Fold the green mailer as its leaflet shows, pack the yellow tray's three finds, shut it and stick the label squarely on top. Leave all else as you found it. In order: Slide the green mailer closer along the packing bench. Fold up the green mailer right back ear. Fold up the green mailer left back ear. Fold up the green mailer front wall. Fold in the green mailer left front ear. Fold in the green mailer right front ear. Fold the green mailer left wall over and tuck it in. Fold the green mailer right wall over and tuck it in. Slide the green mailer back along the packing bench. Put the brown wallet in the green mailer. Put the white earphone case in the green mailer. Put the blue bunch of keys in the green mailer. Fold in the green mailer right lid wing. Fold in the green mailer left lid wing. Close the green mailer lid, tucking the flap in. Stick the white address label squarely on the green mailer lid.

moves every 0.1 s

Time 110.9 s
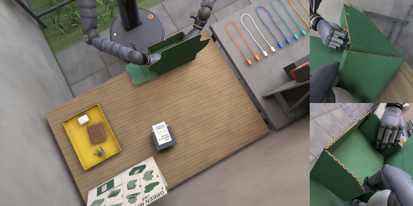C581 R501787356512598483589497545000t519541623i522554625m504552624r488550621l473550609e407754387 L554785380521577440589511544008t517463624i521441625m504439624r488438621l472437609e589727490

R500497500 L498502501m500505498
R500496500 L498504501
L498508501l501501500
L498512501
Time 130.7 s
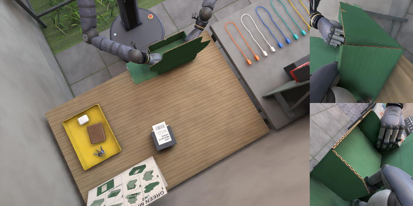C581 R501788357513598483591496542000t519542623i523554625m505552624r487550622l473549609e407756388 L556786379522575438590509543004t521460623i522441625m504440624r488439622l472437609e589727490

R502497496
R501499496
hold
L497522504
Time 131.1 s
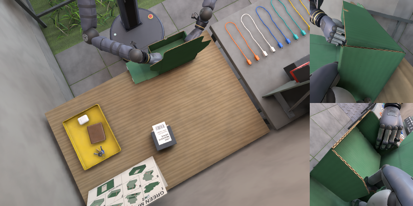C581 R501787357512598482591496542000t519542623i523554625m505552624r487550622l473549609e407755387 L556786380519576438588515545005t519461623i522443625m504440624r488438622l471436609e588728491

hold
R500502496
L497521504
L498517503496503498500
R501501496 L499512503
L499508503
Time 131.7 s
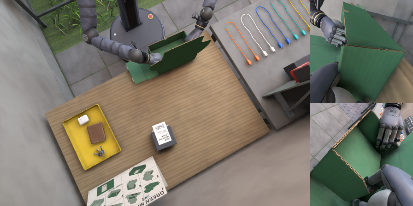C581 R501787357512598482591496542000t519542623i523554625m505552624r487550622l473549610e407755387 L556786380518576438589514544004t519461623i522443625m504440624r488439622l471437609e588729491

L499505502
hold
L498505502
L498505502496502499500
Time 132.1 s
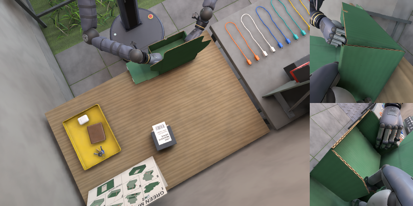C581 R501787357512598482591496542000t519542623i523554625m505552624r487550622l473549610e407755387 L556786380519576438589514543005t519461623i522443625m504440624r488439622l472437609e589728491

R499501497
hold
hold
L501501500500500500500
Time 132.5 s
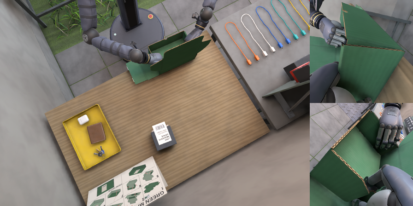C581 R501787357512598482591496542000t519542623i523554625m505552624r487550622l473549610e407755387 L556786380519576438589513543004t519461623i522443625m504441624r488439622l472437609e589728491

hold
hold
R499500498 L500500501
hold
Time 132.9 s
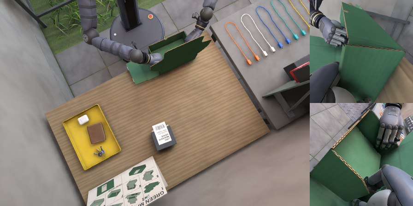C581 R502787357512598482591496542000t519542623i523554625m505552624r487550622l473550610e407755387 L556786379519577439589512543004t519461623i522442625m504440624r488439622l472437609e589728491

L500500500500500500500
hold
hold
hold
L500500500500500500500t499474487r500505498
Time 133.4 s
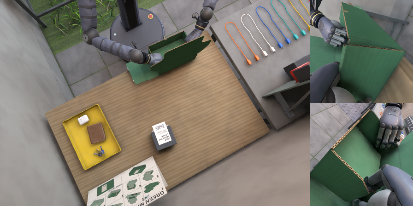C581 R502787357512598483591497542000t519542623i523554625m505552624r487550622l473550610e407755387 L556786379519577440589512544004t519461623i522442625m504440624r488439622l472438609e589727490

hold
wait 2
Lt499477489i498513495m500505498r500504499
Lt499489496i499506498m500502499r500502499l500501500
Rl501499499 Lt500501500i501500500m500499500r500499500l500499500
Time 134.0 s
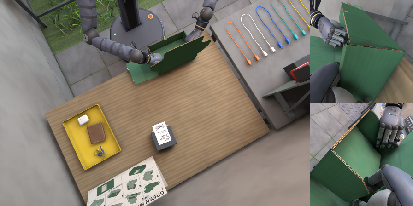C581 R502787357512598482591497542000t519542623i523554625m505552624r487550622l473549610e407755387 L556786379519578440589511543006t519461624i521442625m504440625r487439622l472438609e589727490

Lt500502500i501498500m500498500r500498500l500498500
Lt500502500i500497500m500497500r500497500l500497500
Lt500502500l500497500
Li500499500
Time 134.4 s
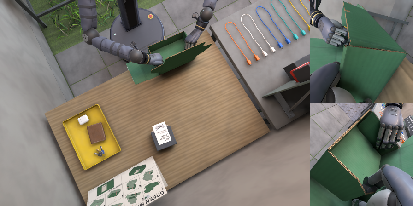C581 R501787357512598483591496541000t519542623i523554625m505552625r487550622l473549609e407755387 L556786379519578440589511544012t519464624i522439625m504437625r487436622l472434609e589727490

Lm500501500
Lt498503500l500501500
Rr502493497 Lt498503500i500499500
Lr500501500
hold
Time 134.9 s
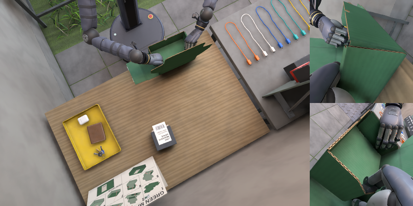C581 R501787356512598483591496541000t519542623i523554625m505552625r488550622l473549609e407755387 L556786379520578440589512544016t517468624i522437625m504437625r487436622l472434609e589727490

Lt499501500
hold
R500501499
R500503499 Lt498501501i499501500m500501501r500503499l501503500
Lt498497501i499505500m500504501r500506500l501506500
R499503499 Lm500505500r500501500l501504500
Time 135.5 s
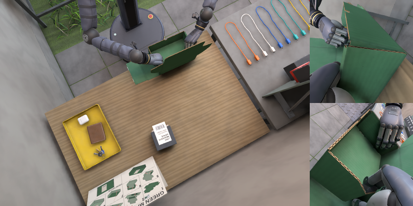C581 R502787357512598483591496541000t519542623i523554625m505552624r488550622l473549609e407755387 L556785379519578440589512544015t515468625i521439625m504438626r487438622l472436610e589727490

Lt500494500i500505500m500501500l500500499
Lt500494500i500501500
Lt500494500l500499500
Lt500498499i500503499m500502499r500501500
Lt501487495i499510497m500506498r501503499l501501500
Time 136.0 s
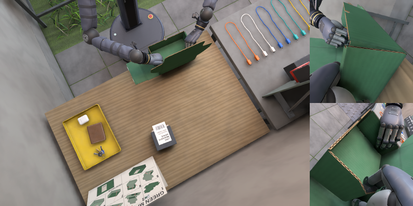C581 R502787357512598483591496542000t519542623i523554625m505552624r488550622l473549609e407755387 L556785379519577440589512544007t515462625i521441626m504439626r487437622l472436609e589727490

Lt503476489i499516494m500509496r501505498l501503499
Lt504471486i499518493m501510496r501505498
Ll500502500
L499502501499501500500
L498505502499502501500
L497509502498502501500r500503499l500503500
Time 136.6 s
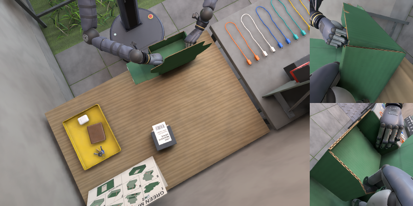C581 R502787357512598483591496542000t519542623i523554625m505552624r488550622l473549609e407755387 L556786379519577439590512543004t515461624i522443626m505441625r488439621l472437609e589728490

Rt499525488i497484493m500492496r501492496 L497513502498501501500
L498517503498501501500
L498522503
L498523503
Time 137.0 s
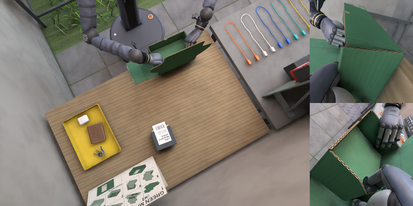C581 R501787357512598482591496542000t519541623i524554625m504552624r487550622l473549609e407755388 L556786379518576437589514543004t514462624i521444625m505442625r488439621l472437610e588729491

L498523503
hold
hold
Rt499524488l499500500 L496513501505503496500t503480492i499510496m500505498r500502499
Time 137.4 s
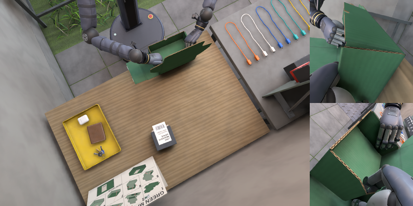C581 R501787357512598482591496542000t519541623i524554625m504552624r487550622l473549609e407755388 L556786379518577439589513543004t513461624i521444625m505442625r488439621l472437610e588729491

Rt499522490i496486494m500493497 L496506500512504494500t501495498i500502499m500501499r500501500l500501500
Rt498520491i496487495m500494497 L496505500519503500500t501502500i500499500m500499500r500499500l500498500e500485477
Rt498519492i497488495 L497505502525502508500t504498500i500503499m500501500l500505500
Rt498518492l501500500 L497506503528502512500t504489497i499508497m500503499r500501500l500508500
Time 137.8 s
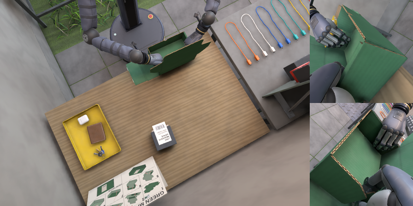C581 R501788356512598483591497541000t519541623i522554626m504552624r487549622l472549609e407755388 L555788381512593465591504542007t514463624i521442626m504441625r488439621l472440610e588724481

Rt499513495i499491497m501496498r501495498 L498509503526502512500t503482494i499512496m500505498r500501500
R500499499500500500500t499505498i499497499m500499499r501498499l500499500 L499515503518501508500t503480493i499513496m500505498r500502500l501503499
R500497499t500499500i500501500m500501500r500501500l499501500 L499520504509501503500t503480492l501503499
R499489498t500498500i500502500m500502500r500502500l499503500 L499520505t504480492r500502500
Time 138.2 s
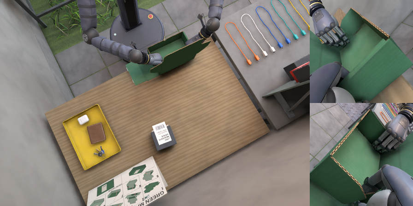C581 R501787357512598483591497542000t519539624i522555626m504553625r487551623l472550609e407755387 L554789381502598483591505541004t513463624i520444625m504443624r488441621l472444609e585724472

R498480497t500501500i500501500m500500499r500500499l500501500 L500521505
R498463497t500500499i500502500m500501500r500501499l500502500
R498450498500501500500t500497500i500504500m500504500r500504500l500504500 Li500510496r500502500
R494446498501506499500t498486500i500514500m500514501r500517500l499519501
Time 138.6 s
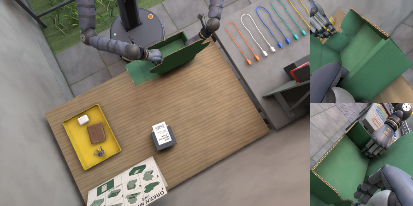C581 R499769356512598482591496540006t518536623i522559626m504557625r487555622l472554609e406750383 L554789381502598483591505541004t513463624i520444625m504443624r488443621l472444610e584724472

R489454499503512497500t497477501i500520500m500520501r500523499l499525500
R482472500504520494500t497482500m500515500r501517499l500519500
R478490501504526493500t499491500m500510500r501510500l501511499 Lr500502499
R475502502504529492500t499497500m500505500r501505500 L500520505503500499500
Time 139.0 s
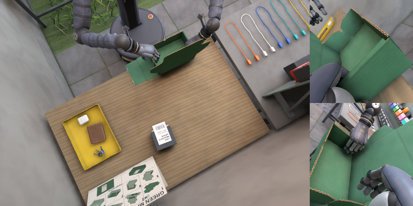C581 R491758357515597482599486510045t516516624i522577626m504576625r487576622l472578609e397749385 L554789381502598483591505541004t513463624i520444625m504443624r488443621l472444610e584724472

R475506502505529492500
R476507502505529492500e469517528
R476506502504529492500l500501500e474517530
R475506503504529492500e477517533
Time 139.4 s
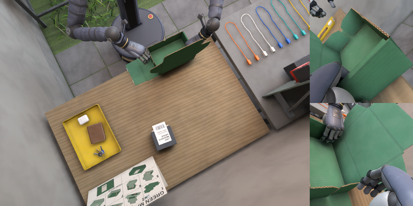C581 R481760358519596481593476472047t515516624i522577626m504577625r488578621l472580609e383756396 L554789381502599483591505542004t513463624i520444625m504443624r487443621l472444610e585725472

R474509503504529491500
R469517505502527489500
R463525507499522488500
R460533508495513488500e454500570
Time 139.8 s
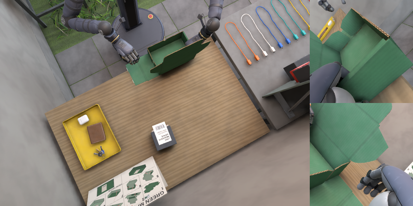C581 R465768361529592473568461438047t515516624i522577626m504577625r488578621l472580609e371763417 L554789381502599483591505542004t513463624i520444625m504443624r487443621l472444610e584725472

R462538508492505489500
R474529506493501493500
R490514502496500497500
R500504499
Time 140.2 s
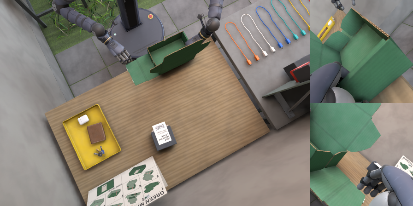C581 R456776363537586465563449441047t515516624i522577626m504577625r488578621l472580609e358760438 L554789381502599483591505542004t513463624i520444625m504443624r487443621l472444610e584725472

hold
hold
R500511495501498501500
R499525490501497500500
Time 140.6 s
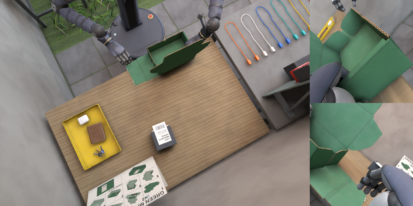C581 R456778363536587466564450441047t515516624i522577626m504577625r488578621l472580609e357759437 L554789381502599483591505542004t513463624i520444625m504443624r487443621l472444610e584725472

R499534490501497500500
R501537494
R507526488
R513511477t500499500i499501499m500502500r500501500l500501500
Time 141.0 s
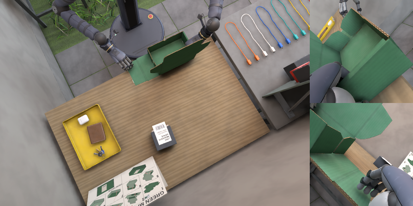C581 R457791358538587467565450443047t515516624i522577626m504578625r488578621l472580609e358759435 L554789381502599483591505542004t513463624i520444625m504443624r487443621l472444610e584725472

R513489477t500498500i499503499m500503500r500503500l500502500
R509468487t500499500i500502500m500501500r500501500l500501500
R510454498t500496500i500504500m501504500r500504500l500504500
R516449504t500498500i500502500m501502500r500502500l500502500
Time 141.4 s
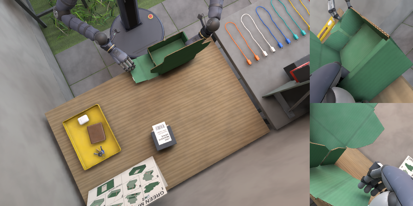C581 R461777354538587467565450443055t515511624i521581625m504581625r488582621l472584609e361759427 L554789381502599483591505542004t513463624i520444625m504444624r487444621l472444610e585724472

R524451507500503500500t500494500i500505500m500505500r500505500l501503500
R529455508500507500500t500497500i500502500m500502500r500502500l500501500
R533462510500513500500t500493500i500505500m500506500r500506500l500506500
R534469510500519501500t501497500i500502500m500502500r500502500l500503500
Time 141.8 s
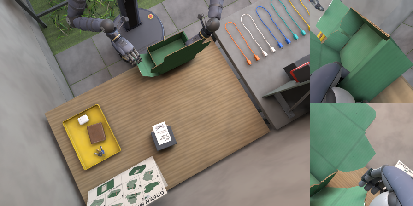C581 R472759358533586462556450434067t514504624i521586625m504586625r488587622l472589609e376768421 L554789381502599483591505542004t513463624i520444625m504444624r487444621l472445610e585725472

R533476510500524501500t501494500i500506500m500506500r500506500l500505499
R531483509500526500500l500503499
R520503506
R505528500499500500500t502501500e484502515
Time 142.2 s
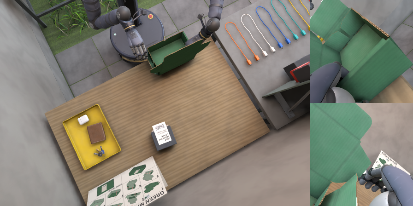C581 R482755361522586454537449422077t514499624i521590625m504591625r488591622l473592608e406778424 L554789381502599483591506542004t513463624i520444625m504443624r487443621l472444610e584724472

R496548496499491500500
R496554497500489500500
R507538502500492500500t500503500
R519514507
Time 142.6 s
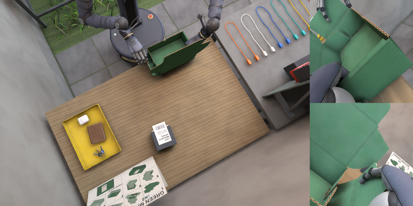C581 R482772362528585456546448428075t516501624i522592625m503592625r488591622l472592608e390777430 L554789381502599483591505542004t513463624i520444625m504444624r487444621l472444610e584725472

R526497508500498500500i499498500m501498500
R526492506499496500500
R522495500499488501500m502499500
R518498494498479502500
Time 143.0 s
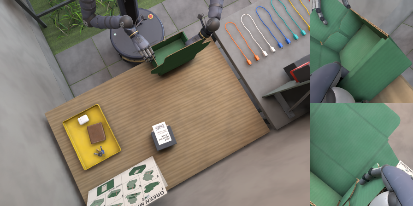C581 R491769364533585458554447435072t515502624i521590625m502589625r488591622l473592608e396777428 L554789381502599483591506542004t513463624i520444625m504444624r487444621l472445609e584725472

R516501491497471504500 L500520505503501499500
R516503492496467506500t500502500i499498500m503501500r500499500l500499500
R517504495496465507500i498497501m507503501 L499520504
R518504499495463507500t500503501i497495501m510504501r502499500l500498501
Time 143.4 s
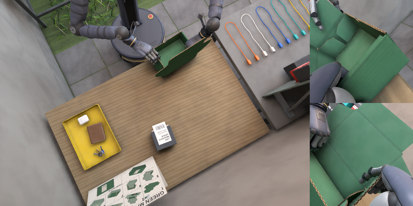C581 R496768359539585466580450467068t515504624i523593625m494582625r484589622l472591608e384764405 L554789382502599484591505542006t516467625i520448624m504446624r488445620l472446609e585724472

R518507502494462508500i497494501m513506501r501500500l500502500
R517510504493461509500t500503500i496496501m514508500r504498500l501497501
R517516507491461511500i496488501m511514500r503498500
R514520506489464512500i496482502m511519503r501498500
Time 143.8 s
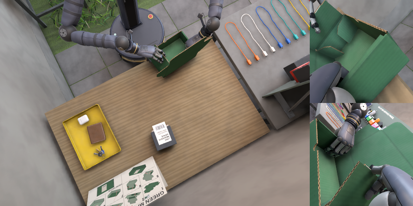C581 R501767357542585469591460513062t515507624i526603622m500565620r485584621l473586610e381741385 L554789382502599485591504542006t516468625i520448623m504446623r488445620l473446609e585724472

R511519508492473509500i494476503m510522504
R506519509498484506500i494471503m510532505r501503500l500502499
Ri494467503m509533505r502501500l500502499
R498513501i495467501m508533505l500502499 L498519499
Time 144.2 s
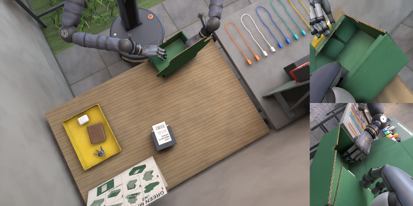C581 R502771360541587472589468531074t511501624i520588626m510594625r487587622l474584611e385736380 L554789382502599484591505542006t516467625i520448624m504446623r488445620l473446609e585724472

R500506498t504506501i499493501m498502502r501496500l499502499
Rt503513500i501505500m493485500r501495500l499500499
Rt502519499i502506500m493480499l499501498
Rt500498500i502505499m497496500r500503500l499506498
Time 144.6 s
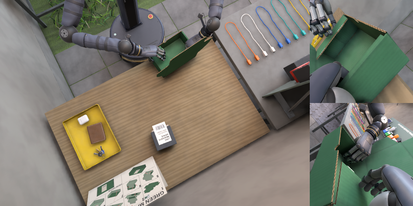C581 R502771360541587473589468532052t515515624i520584626m505581625r488582622l473583610e384736380 L554789382502599485591505542006t516467625i520448623m504446623r488445620l473446609e585724472

R502503497i501503499l499506498
Rt500491500
Rt500496500i501502500
Rt500501500i501499500m500499500r500499500l500499500 L498519499t501474491l500501500
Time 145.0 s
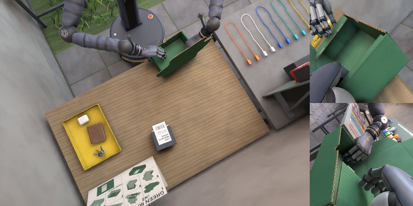C581 R502771360542587473589467532065t515507624i521587625m504586626r487586622l473588609e384736380 L554789382502599485591505542006t516467625i520448623m504446623r488445620l473446609e585724472

R505505493498495502500t500506500i500497500 Lt503466486i499511496m500503499r500501500
R511508487495488505500t500511499i500494500m500497499 Lt503464484i499512495m500503498
R515510483492484506500t500501500i500498501m500499500 L498519499r500501500
R515511483492483506500t500499500i500498500m500498500r500498500l500498500 Lr500501500
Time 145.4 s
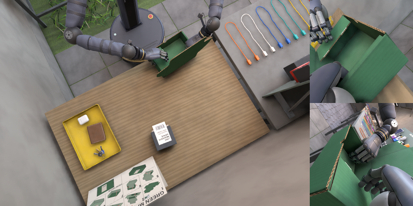C581 R506774356541587472584476549057t515511624i521584626m504584625r488585622l473587609e391736378 L554789383502599485591505542004t515467625i519448623m504448622r488446620l473447609e585724472

R512513487490488507500t500503500i500498500m500499500r500493500l500493500
R508516490487495509500t500510500i500495500m500498500
R506518492487499509500t501517498i500492499m500497499 Lr500501500
R505518492489500507500t501524496i500488499m500495499
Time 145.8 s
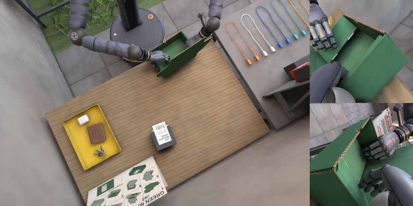C581 R508779353533586460581496558049t515516624i521580625m504581625r488579622l473580609e398735375 L554789383502599485591505542004t515467625i519448623m504448622r488447620l473447609e585724472

R504517493493500504500t502524495i500488499m500495499
R503516494t502524495i500488499m500494499r500498500l500499500 Lr500502500
R503515495501500500500t502521496r500496500l500497500
R503514496503500501500t502517497i500495499m500498500
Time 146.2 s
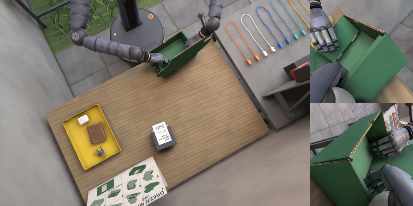C581 R507783351531584456581500558034t514524623i521570624m504575624r488577622l472579609e399736375 L554789383502599485591504542004t515467625i519448623m504448622r488448621l473447609e585724472

R503513496505500502500t503514497i500499500 Lr500502500
R503511497507500504500
R503510496508500507500t503517495i500497499m500499500
R502510496508500509500i499495499 Lr501502499
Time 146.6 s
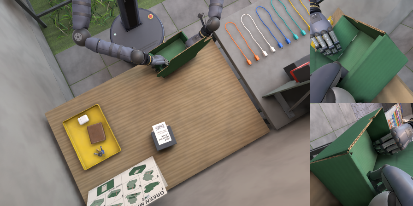C581 R507786349524590463581502558028t515528622i521569624m504574624r488575622l472577609e403736375 L554789383502599485591504542004t515467625i519448623m504448622r488450621l473447609e585724472

R503510497509500511500t503519495i499493499m500498500
R502510497510501512500i500493499
R502510497510501512500t504522493i500486497m500492499r500494500l500493500
R500511497510501511500t504522493i500485497r500493500
